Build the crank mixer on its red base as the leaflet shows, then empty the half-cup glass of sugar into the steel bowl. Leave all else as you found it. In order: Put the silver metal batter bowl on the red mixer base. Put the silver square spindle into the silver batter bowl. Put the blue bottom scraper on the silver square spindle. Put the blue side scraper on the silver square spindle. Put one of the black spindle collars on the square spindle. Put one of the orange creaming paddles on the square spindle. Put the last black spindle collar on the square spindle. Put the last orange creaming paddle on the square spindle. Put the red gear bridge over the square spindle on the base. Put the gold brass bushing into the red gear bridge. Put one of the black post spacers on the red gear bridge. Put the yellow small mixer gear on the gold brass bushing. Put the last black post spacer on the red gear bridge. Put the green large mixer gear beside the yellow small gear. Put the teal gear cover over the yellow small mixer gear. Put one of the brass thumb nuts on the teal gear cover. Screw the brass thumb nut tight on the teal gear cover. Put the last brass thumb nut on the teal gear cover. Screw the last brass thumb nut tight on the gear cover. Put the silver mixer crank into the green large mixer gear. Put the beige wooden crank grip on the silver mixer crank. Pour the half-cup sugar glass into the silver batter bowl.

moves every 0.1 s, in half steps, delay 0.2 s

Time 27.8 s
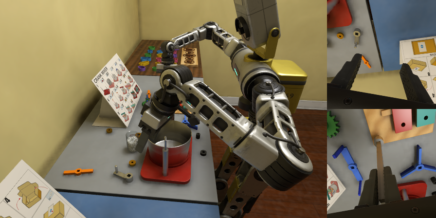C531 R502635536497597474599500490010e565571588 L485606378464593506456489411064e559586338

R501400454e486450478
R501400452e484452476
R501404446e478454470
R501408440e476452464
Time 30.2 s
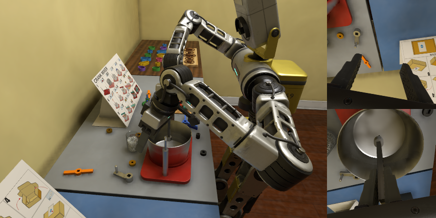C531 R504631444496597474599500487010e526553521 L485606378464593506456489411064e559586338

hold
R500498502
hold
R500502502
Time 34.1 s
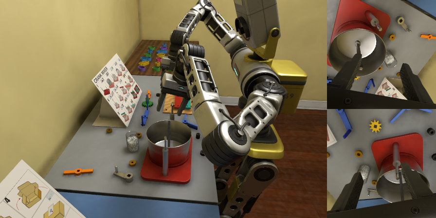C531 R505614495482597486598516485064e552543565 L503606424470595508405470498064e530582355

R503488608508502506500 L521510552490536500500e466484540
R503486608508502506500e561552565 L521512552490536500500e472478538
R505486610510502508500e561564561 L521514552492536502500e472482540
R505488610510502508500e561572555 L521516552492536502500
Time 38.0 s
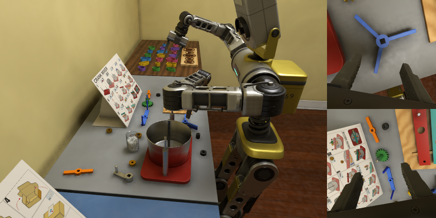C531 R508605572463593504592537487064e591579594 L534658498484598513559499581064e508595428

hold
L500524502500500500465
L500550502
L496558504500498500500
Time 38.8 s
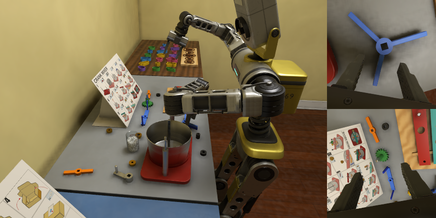C531 R508605572463593504592537487064e591579594 L532671499484598512558499582029e509602429

L498504500498500500500
L500500500
hold
L500500500
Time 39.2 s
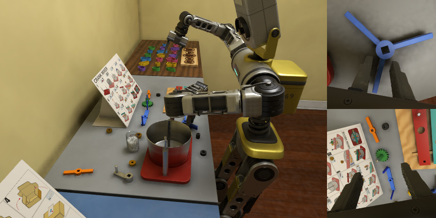C531 R508605572463593504592537487064e591579594 L532673499484598511558500582029e510603430

hold
hold
L500500500500500500471
hold
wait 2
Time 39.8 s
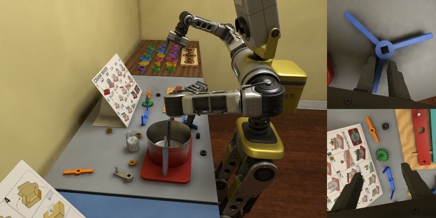C531 R508605572463593504592537487064e591579594 L532673499484598511558500582007e510603430

L500484500
L500458500
L500430500
L500408500
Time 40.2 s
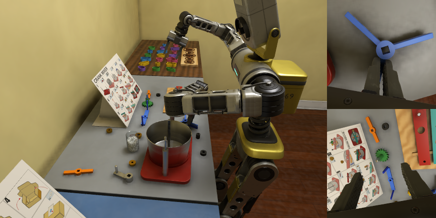C531 R508605572463593504592537487064e591579594 L532669500484598512558500582007e509601430

L500396500500502500500e492438496
L500394500
L500396498
L498396496
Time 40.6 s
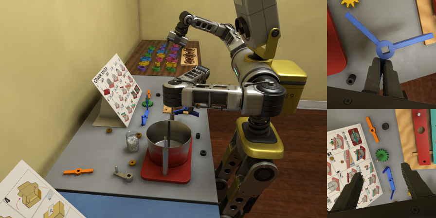C531 R508605572463593504592537487064e591579594 L532647500484598512559500581007e508589429

L496396488500502500500
L492400476
L486412458
L479428436
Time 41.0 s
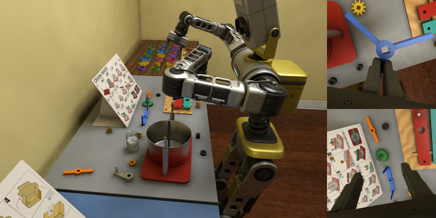C531 R508605572463593504592537487064e591579594 L531625497484598512559499580007e507577426

L475452416
L471476404
L469496400498502500500
L467506400
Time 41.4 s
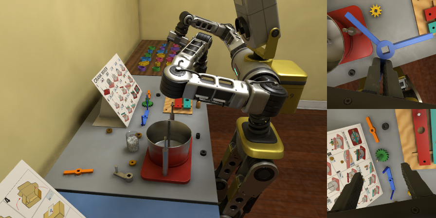C531 R508605572463593504592537487064e591579594 L526613480484598513559499580007e506574408

L469510400
L469516400e529526384
L469520402e541524384
L469524402500502500500
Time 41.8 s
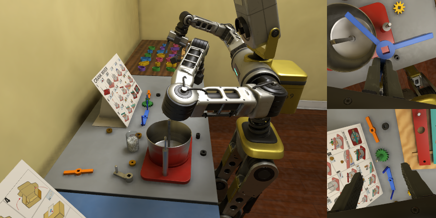C531 R508605572463593504592537487064e592579594 L519615458484598512560499580007e510579383

L473524414
L479520432
L487514456
L494506482
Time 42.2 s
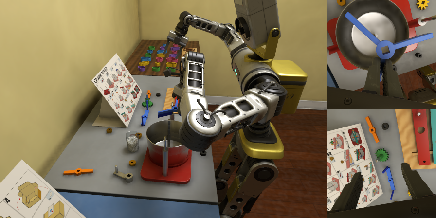C531 R508605572463593504592537487064e591579594 L514620439485598513561499579007e522585363

hold
L500500500
hold
hold
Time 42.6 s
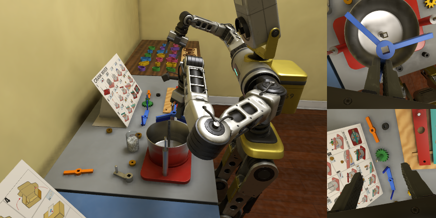C531 R508605572463593504592537487064e591579594 L513621437485598513561499579007e524586360

L490502508
L480506516498500502500
L478510516
L484514512
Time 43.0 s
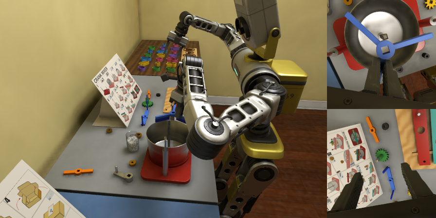C531 R508605572463593504592537487064e591579594 L511621438484598512561500579007e522586362

L492522504
L498526502
L500522500
L500518500
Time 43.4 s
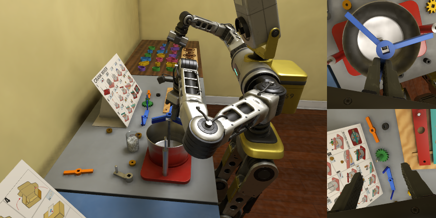C531 R508605572463593504592537487064e591579594 L509625440484598512561501579007e521588363

L500516500
L500514500
hold
hold
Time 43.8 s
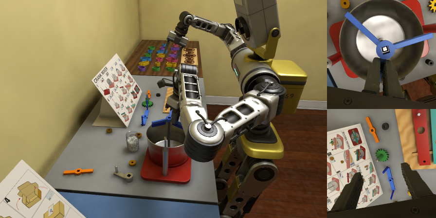C531 R508605572463593504592537487064e591579594 L509629440484598512561501579007e522590363

hold
L500524500
L500550500
L500564498
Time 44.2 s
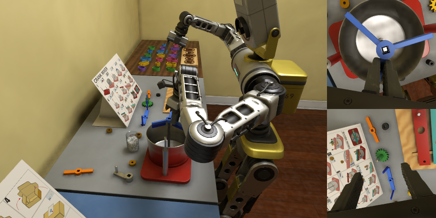C531 R508605572463593504592537487064e591579594 L509631440484598512561501579007e522591363

L500566498
L500566500
L500566500
L500568500e508526498
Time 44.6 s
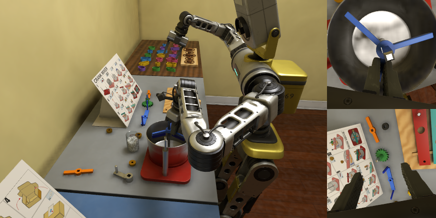C531 R508605572463593504592537487064e591579594 L509646439484598512561501579007e524598362

L500566500e508524496
L500562500e508526498
L500556498e506520500
L500542500e504516500
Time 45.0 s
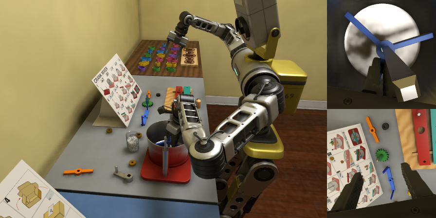C531 R508605572463593504592537487064e591579594 L509660439484598512561500579007e526604361

L500526500
L500512500
hold
hold
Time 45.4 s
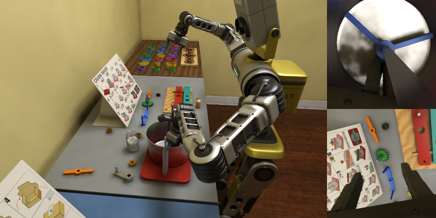C531 R508605572463593504592537487064e591579594 L509667439484598512561501579007e526607362

L500500500
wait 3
R488520486498500498500 L500500500500500500540
R476540470496500494500 L500498500500500500540
R466558458496498490500 L500476500500500500540
R461568452494498488500 L500450500500500500517
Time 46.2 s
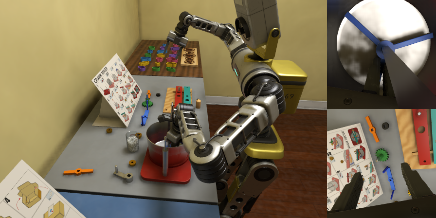C531 R506608570464593503593536487064e589577594 L509667439484598512561501579034e526607362

R459574448494498486500 L500434500
R457576446494498486500 L500430500
R457576446494498486500 L500428500
R455574445494498488500 L500428500
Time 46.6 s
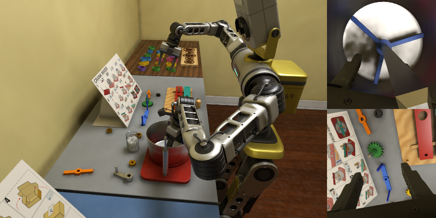C531 R498623559474597499596526487064e575570591 L509655439484598512561501579064e525601361

R457572446494498488500 L502428500
R457572446494498488500 L502428500
R455574445494498488500 L500428500
R455574445494498488500 L498428500500498500500
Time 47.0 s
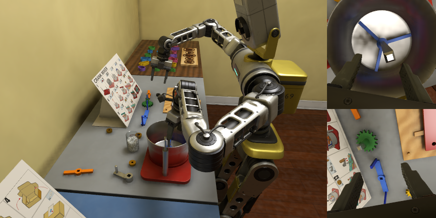C531 R488639548484599495598515488064e557570583 L509640439484598512561501579064e523594362

R457572448494498488500 L496434490502488500500
R459568450494498488500 L490444478502478500500
R465556456494498492500 L483456456504470502500
R474542468496500494500 L477468440504466502500
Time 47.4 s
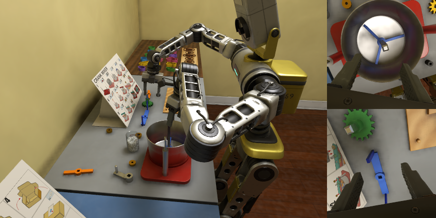C531 R480653537493599491599506489064e543575575 L508626439483598512558500581064e522589362

R486522482 L475476432506464504500
L473478430506464504500
R500500500 L473480430506464504500
L473480430506464502500
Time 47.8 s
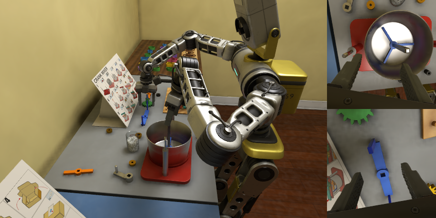C531 R474663530499599488599500489064e535581567 L503618425477597510533498594064e534586351

L471480428506464502500
L471482428506466504500
L471482430508466506500
L473480430508466504500
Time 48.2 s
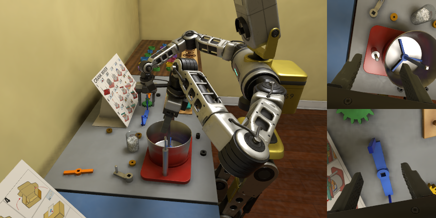C531 R475663530499599488599500489064e535581567 L497613409473596508507493600064e545586344

L473480430508464504500
L473480430510464504500
L473482430510466506500
L473482432508468506500
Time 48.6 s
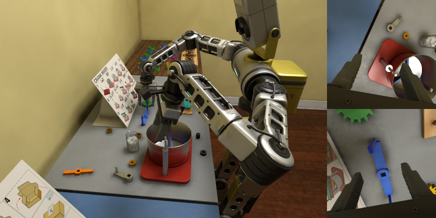C531 R475663530499599488599500489064e535581567 L492610396468595507484488598064e552585341

L477484444508472504500
L482488458506480502500
L490494478504490502500
L498498492
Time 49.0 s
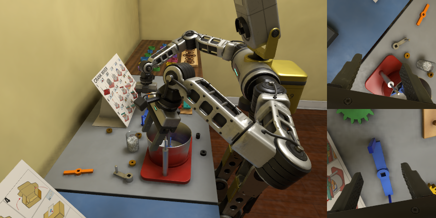C531 R475663530499599488599500489064e535581567 L486605380463593506460479589064e559585338

hold
L500500502498500500500
hold
hold
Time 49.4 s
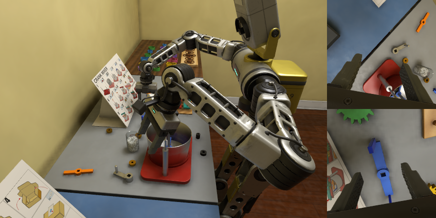C531 R475663530499599488599500489064e535581567 L485605378463593506458478588064e559585338

R496522498498498500476
R492546494
R494556492
R498550494
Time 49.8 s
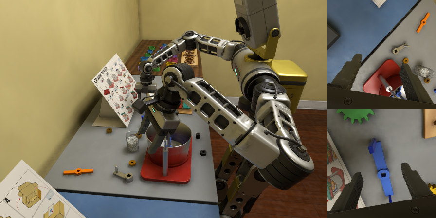C531 R474666530499599488599500490046e534584566 L485605379463593505458478588064e559585338

R500540496500498500500
R500530496
R500516498
hold
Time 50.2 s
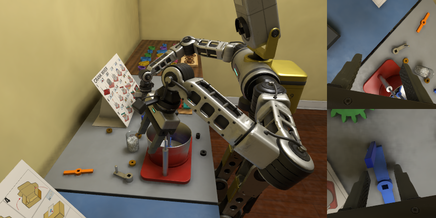C531 R474675528499599487600500490040e532588564 L485605379463593505458478588064e559585338

hold
R500504500500500500460
hold
hold
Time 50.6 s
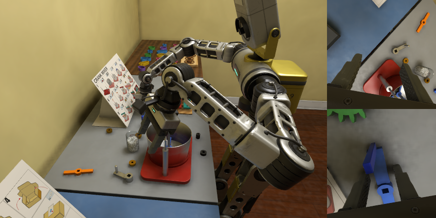C531 R473677528499599487600500491040e532589564 L485605379463593505458478588064e559585338

hold
R500498500
R502474496
R504442490e504460506
R512418474500502500500
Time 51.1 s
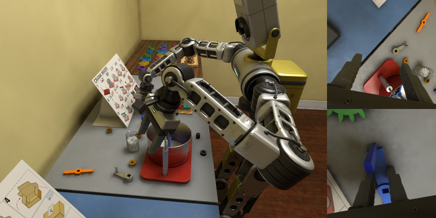C531 R474675528499599487600500491021e532588564 L485605379463593505458478588064e559585338

R520408458
R523404450
R523404446
R525406444
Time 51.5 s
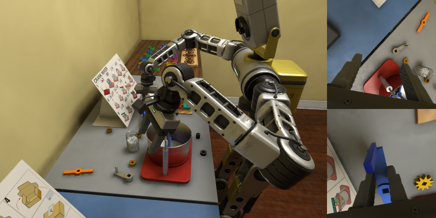C531 R477656520498599488599500490021e534576566 L485605379463593505458478588064e559585338

R527408442
R529412440e502448480
R531418434e500448474
R533426428500502498500
